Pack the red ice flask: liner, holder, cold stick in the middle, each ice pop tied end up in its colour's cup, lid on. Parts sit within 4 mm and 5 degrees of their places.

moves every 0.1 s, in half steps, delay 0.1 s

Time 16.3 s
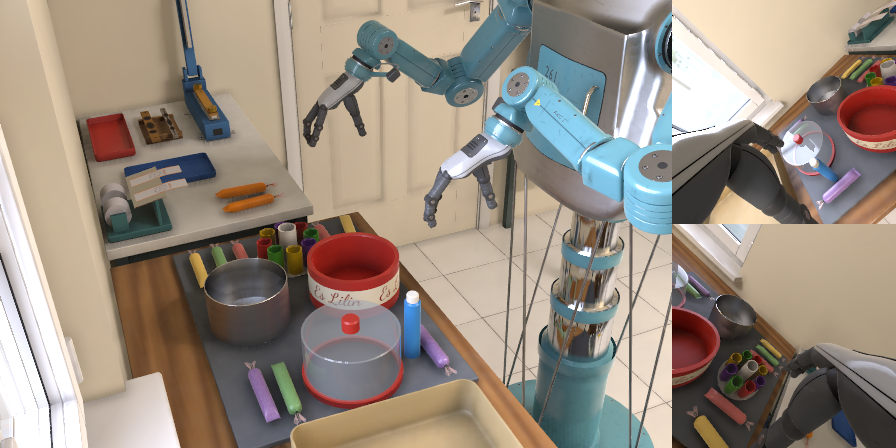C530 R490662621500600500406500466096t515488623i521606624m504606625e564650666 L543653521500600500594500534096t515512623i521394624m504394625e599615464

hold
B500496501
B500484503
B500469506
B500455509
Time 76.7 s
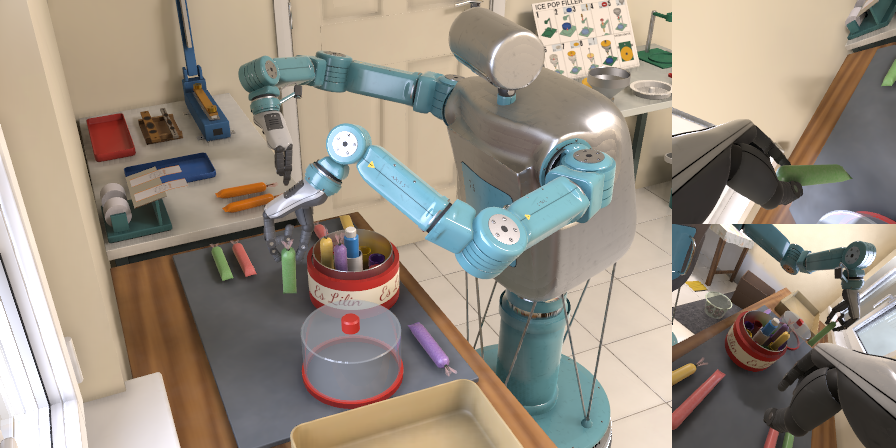C530 R460677608499600500529500404016t515525624i516569626m506544574e487648688 L469668519496598479599506510011t515472625i515436625m507456569e553659503

L523444597475512496500
L525446597473512498500
L525446597475512499500e474444549
L525450597476514498500e484428548
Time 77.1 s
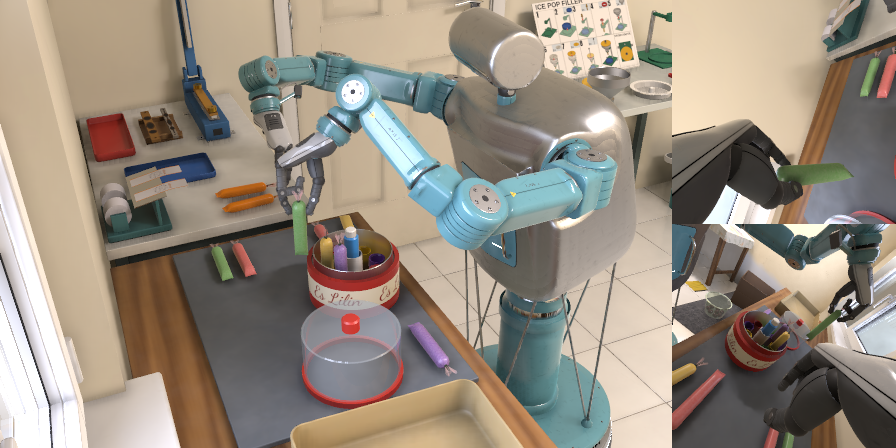C530 R460677608499600500529500404016t515525624i516569626m506544574e487648688 L474656538495592461600506500011t515472625i515436625m507456569e546650511

L527458598476514498500e491416552
L529474601476512498500e500412552
L534492603476512498500e504418560
L529502586479510498500e504436557
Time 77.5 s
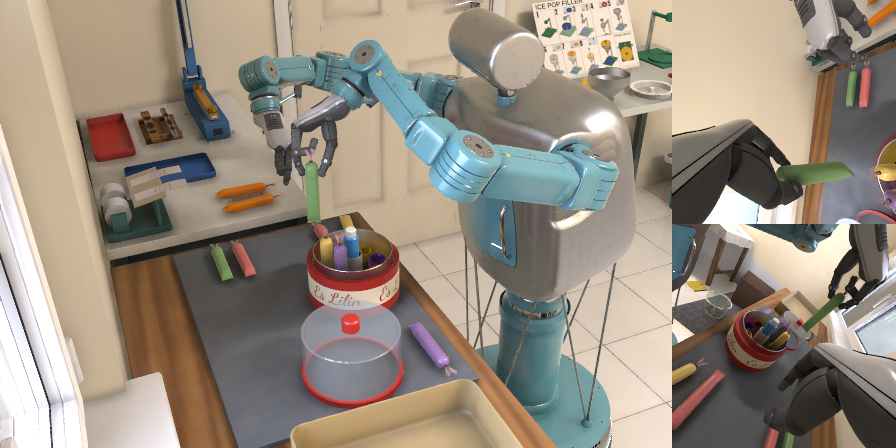C530 R460677608499600500529500404016t515525624i516569626m506544574e487648688 L480649559491584446599504490011t515472625i515436625m507456569e544634522

L520504556486508500500e509452538
L510504531493504498500e508468526
L507502519e508478514
L504502513500502500500e505486509
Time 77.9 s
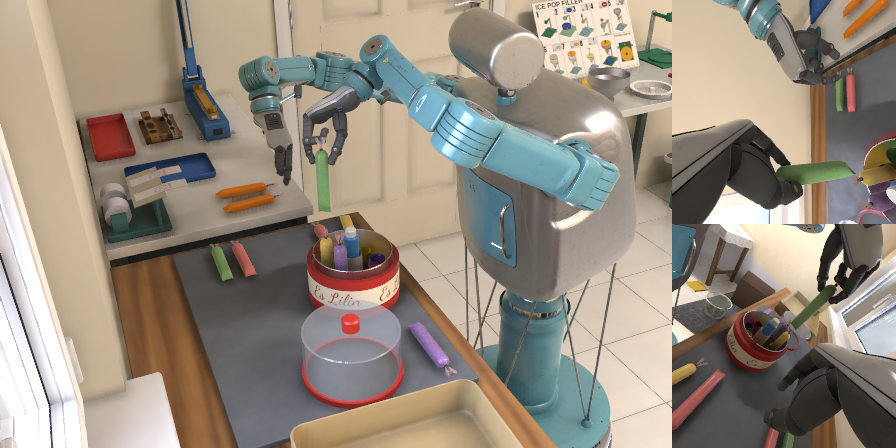C530 R460677608499600500529500404016t515525624i516569626m506544574e487648688 L483649569490578438599502485011t515472625i515436625m507456569e545623531

hold
hold
hold
hold
L500516503
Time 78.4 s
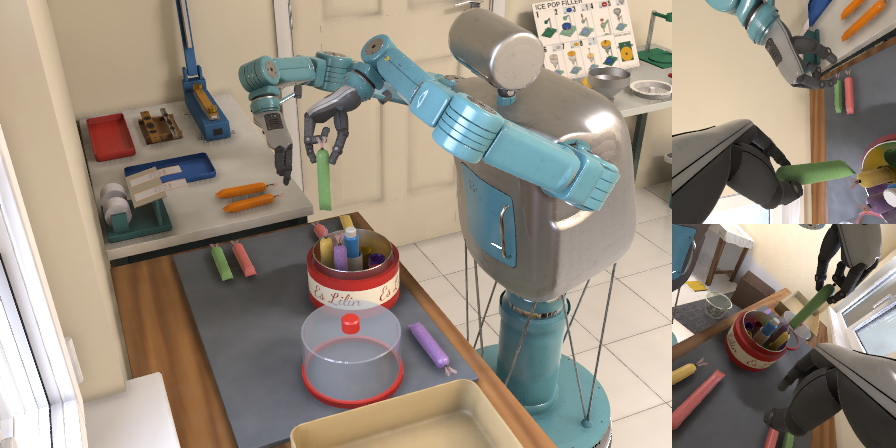C530 R460677608499600500529500404016t515525624i516569626m506544574e487648688 L484650571489578439599502485011t515472625i515436625m507456569e546621532

L500538506
L500566506
L500586503
L500596500
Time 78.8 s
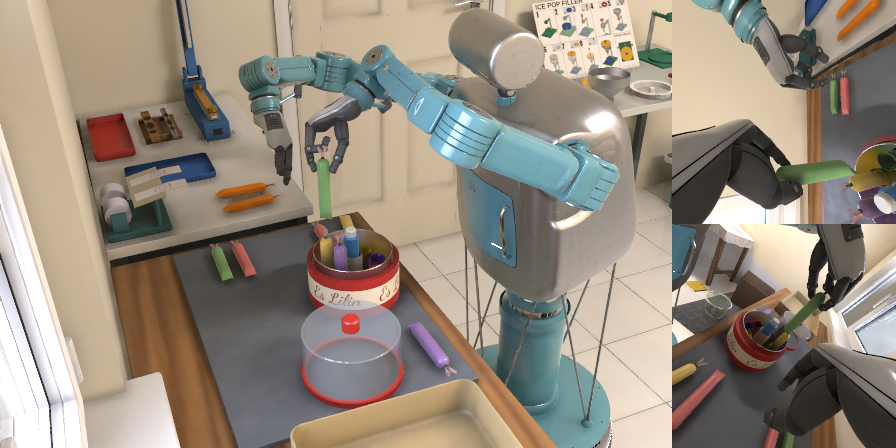C530 R460677608499600500529500404016t515525624i516569626m506544574e487648688 L484657571489578439599502485011t515472625i515436625m507456569e544624531

L500594500
L500578500e489530494
L500560500
L500556494
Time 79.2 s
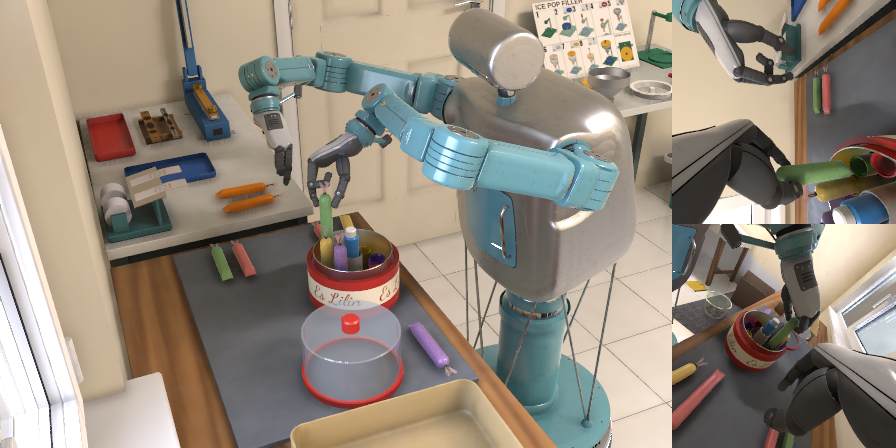C530 R460677608499600500529500404016t515525624i516569626m506544574e487648688 L484676571489578439599502485011t515472625i515436625m507456569e541633530

L500562492
L500558492
L500546494
L501530499
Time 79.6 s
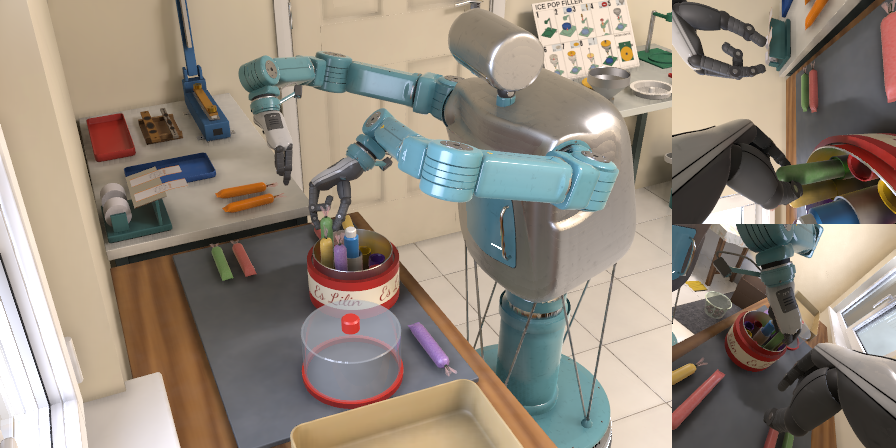C530 R460677608499600500529500404016t515525624i516569626m506544574e487648688 L484688570489578439599502485011t515472625i515436625m507456569e539639528

L500518500
L500508500
hold
hold
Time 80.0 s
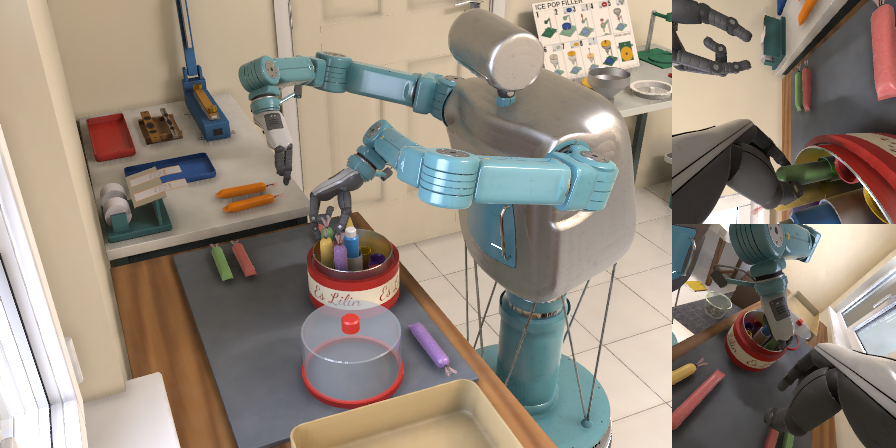C530 R460677608499600500529500404016t515525624i516569626m506544574e487648688 L484693570489578439599502485011t515472625i515436625m507456569e538642528

Lt500498500i500501500
L500498500t499500500i500501500
L500496500t500501500i500499500
L500494500t500502500i500498500
L500478503t500502500i500497500
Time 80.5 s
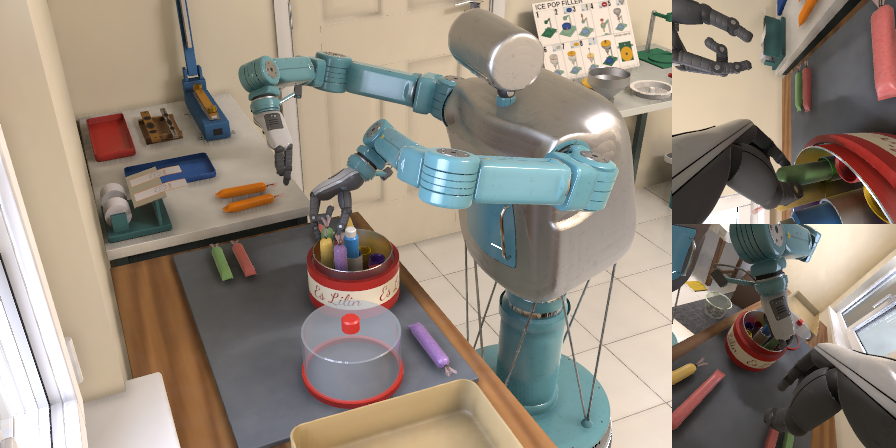C530 R460677608499600500529500404016t515525624i516569626m506544574e487648688 L484693570489578439599502484012t515473625i515436625m507456569e538642528

L501458504t500503500i500497500
L508434500503498500500m500500501e514460498
L517420486506496500500m500500502
L538436456516490502500t501500500i500499500
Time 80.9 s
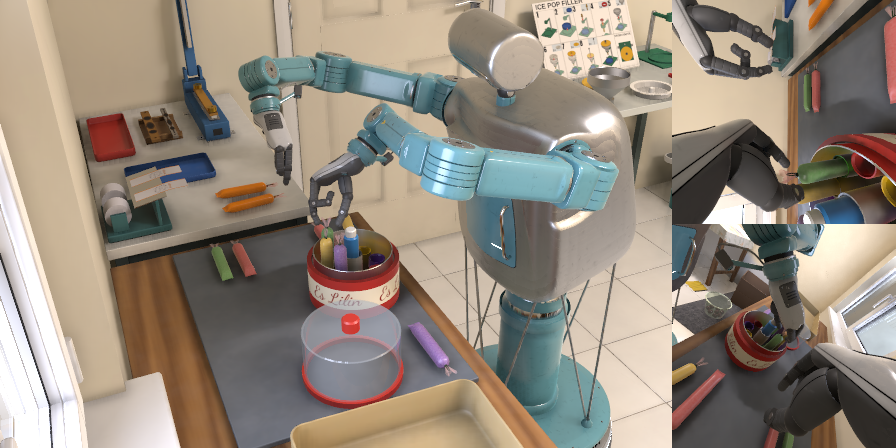C530 R460677608499600500529500404016t515525624i516569626m506544574e487648688 L485682570489579440599502485017t515476625i515432625m507456569e540637528

L557464427524486502500m499500502
L566488410530482502500m499500502
L568506409531482501500e577520395
L566526413531482501500m500500502
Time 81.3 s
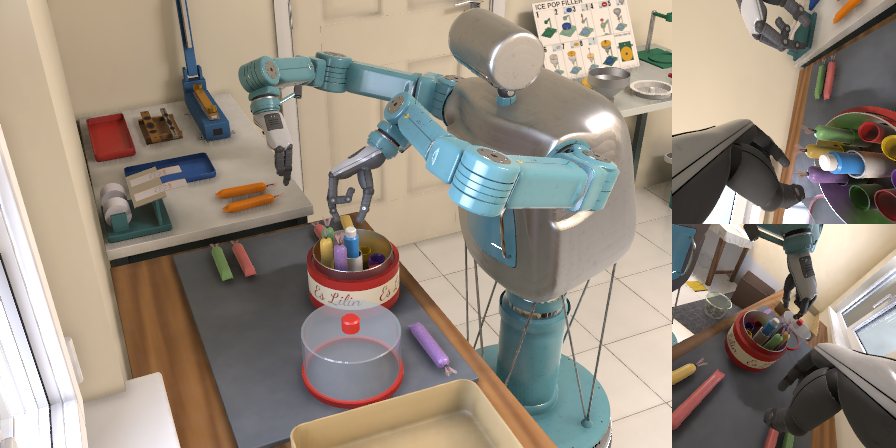C530 R460677608499600500529500404016t515525624i516569626m506544574e487648688 L497676555493588454600506496017t515476625i515431625m506456571e550635512

L563544416531482501500m500500502
L560558418531482501500m500500502
L559562420530482502500
L560564421530482502500m500500501
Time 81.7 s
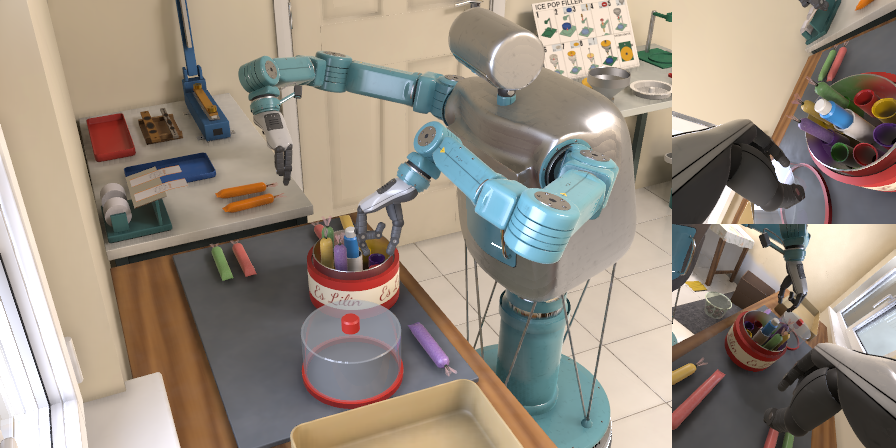C530 R460677608499600500529500404016t515525624i516569626m506544574e487648688 L510685539496597474599507510017t515476625i515431625m506457573e569645491

L562566420531482501500
L560566418531482501500e651544465
L560566418530482502500e655534483
L559564420530482502500e651526500
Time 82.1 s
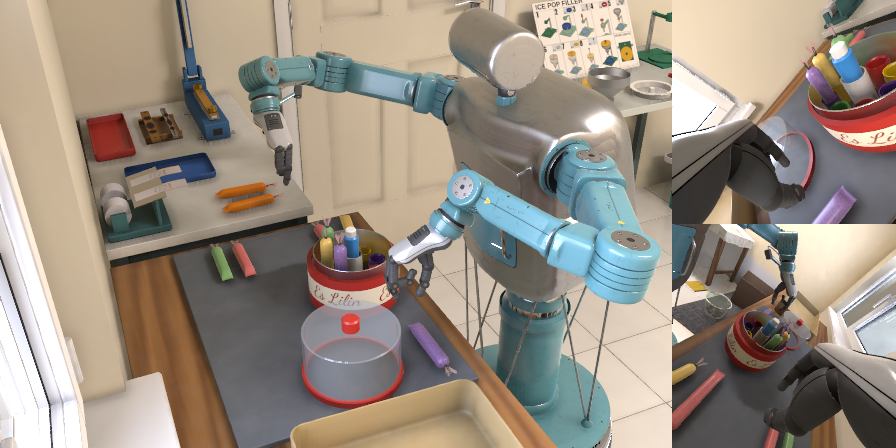C530 R460677608499600500529500404016t515525624i516569626m506544574e487648688 L523699523497600496597504524017t515476625i515431625m506457574e598656480

L559562423530482502500
L549550438524486502500
L531534457516490502500
L513518479
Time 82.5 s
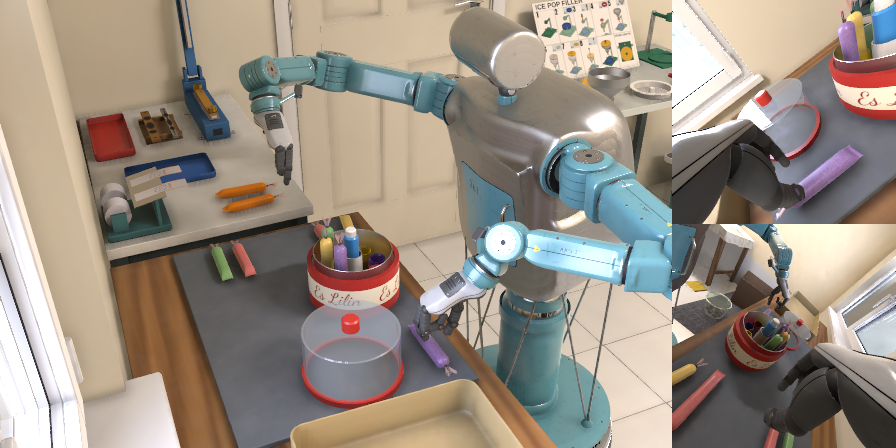C530 R460677608499600500529500404016t515525624i516569626m506544574e487648688 L534711509494599514594501535017t515476625i515431625m506457574e626660482

L504506493
L501500499500500500500
hold
hold
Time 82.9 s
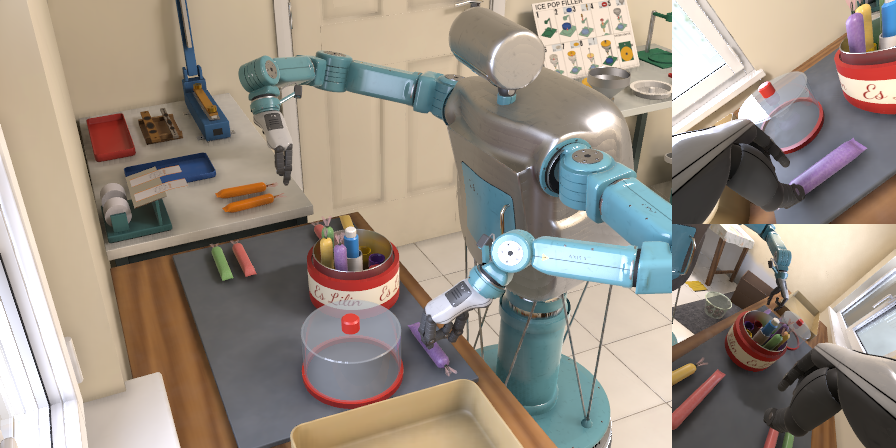C530 R460677608499600500529500404016t515525624i516569626m506544574e487648688 L535712508494599516593500536017t515476625i515431625m506457574e630660483

L499522501t500501500i500499500
L500544503
L500550503i500499500
L500540500
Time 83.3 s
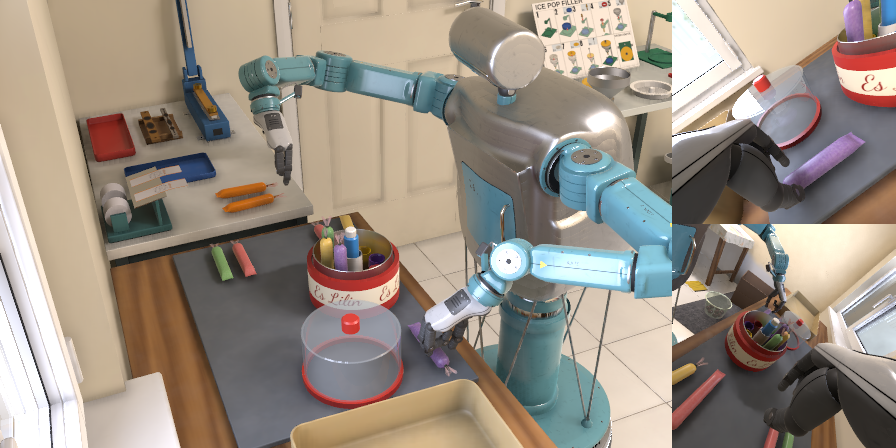C530 R460677608499600500529500404016t515525624i516569626m506544574e487648688 L535718508494599516593500536018t515476625i515430625m506457574e629661483

L500524500
hold
hold
hold
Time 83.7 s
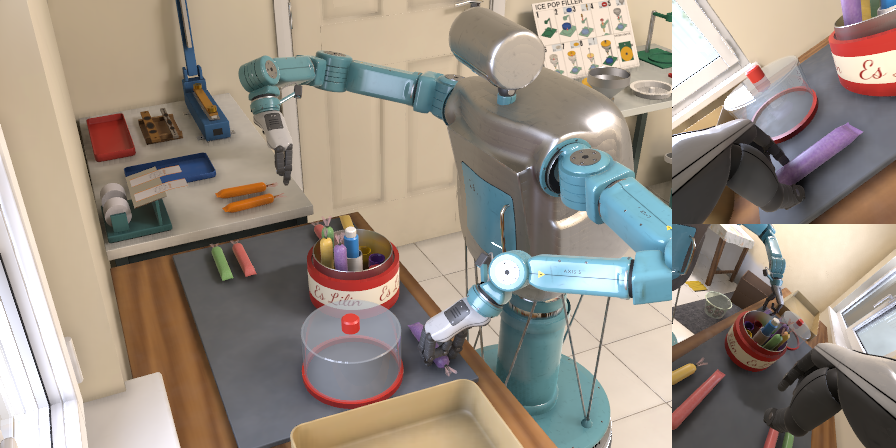C530 R460677608499600500529500404016t515525624i516569626m506544574e487648688 L535722508494599516593500536018t515476625i515430625m506457574e628662483

Lt500493500i500505500
hold
Lt500493500i500505500
Lt500494500i500506500
Lt500497499i500503499
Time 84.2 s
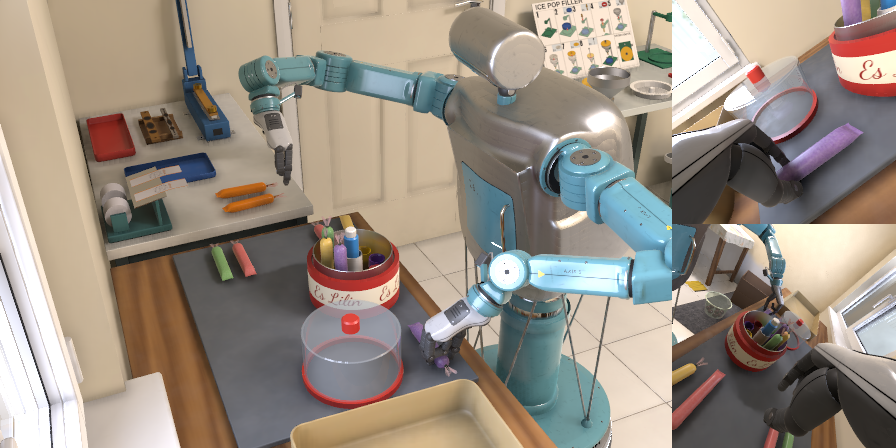C530 R460677608499600500529500404016t515525624i516569626m506544574e487648688 L535722508494599516593500536011t515471625i515434626m506457574e628662483

Lt500495498i500505498m500500498
L499492501m500500497
L498480504
L497460508m500500497
L495438513
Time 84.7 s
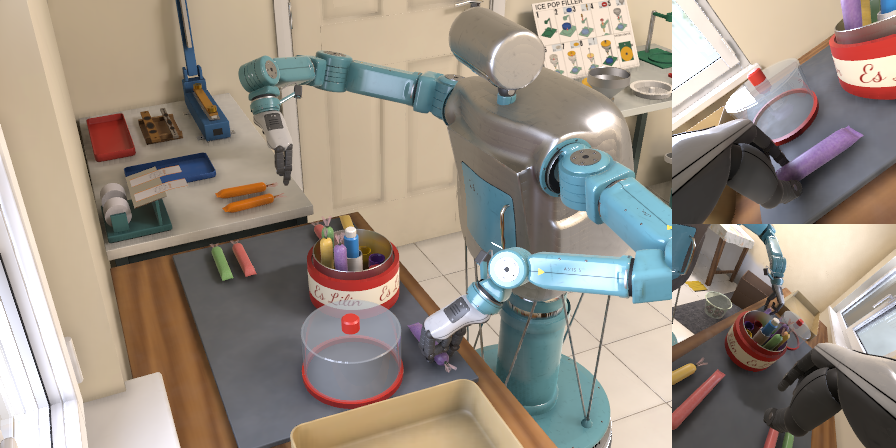C530 R460677608499600500529500404016t515525624i516569626m506544574e487648688 L535720508494599516593500536010t515470624i515435625m506456572e628662483

L491418522
L486406535m500500498
L483404543494504500500
L480406549486512500500
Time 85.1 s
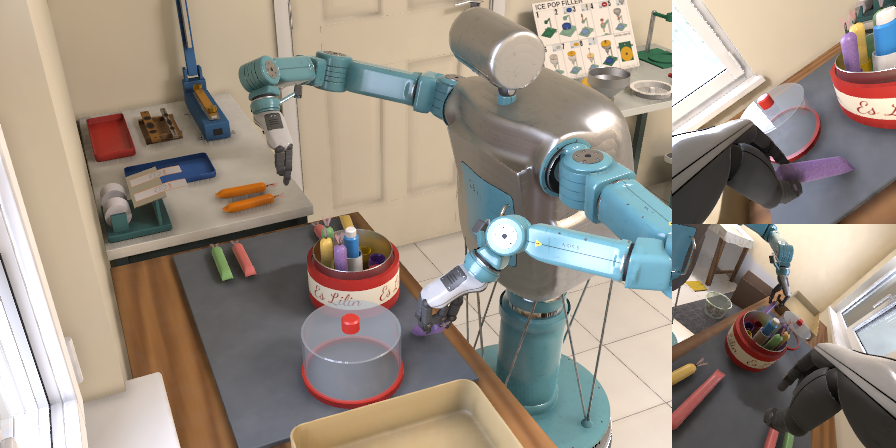C530 R460677608499600500529500404016t515525624i516569626m506544574e487648688 L533705513494599516593500536010t515470624i515435625m506456570e625660482

L480412552477518499500e417466490
L479416553470520498500e408452493
L477422554468522498500e398450503
L476428559469522499500e395448514
